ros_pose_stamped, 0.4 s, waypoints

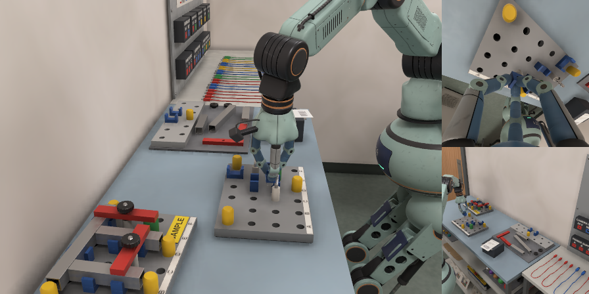R 410 443 970, 2 -17 -98, 9 -98 17, 5, tips 0 -16 147, 6 4 146, -6 4 146. Base. Camera 425 1221 1370, 11 -91 -41, -99 -12 0
pose: {position: {x: 0.4101, y: 0.4431, z: 0.9700}, orientation: {x: 0.995, y: 0.044, z: 0.008, w: 0.087}}
gripper: {position: 0.0050}
thumb: {thumb_x: 0.0000, thumb_y: -0.0161, thumb_z: 0.1467}
index: {index_x: 0.0062, index_y: 0.0045, index_z: 0.1462}
middle: {middle_x: -0.0065, middle_y: 0.0043, middle_z: 0.1460}
base: {forward: 0.0000, left: 0.0000, turn_left: 0.000}

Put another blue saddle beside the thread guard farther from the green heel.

pose: {position: {x: 0.3957, y: 0.4635, z: 0.9279}, orientation: {x: 0.996, y: 0.006, z: 0.004, w: 0.089}}
gripper: {position: 0.0000}
thumb: {thumb_x: 0.0000, thumb_y: -0.0105, thumb_z: 0.1443}
index: {index_x: 0.0017, index_y: 0.0010, index_z: 0.1433}
middle: {middle_x: -0.0020, middle_y: 0.0008, middle_z: 0.1431}
base: {forward: 0.0000, left: -0.0001, turn_left: 0.000}
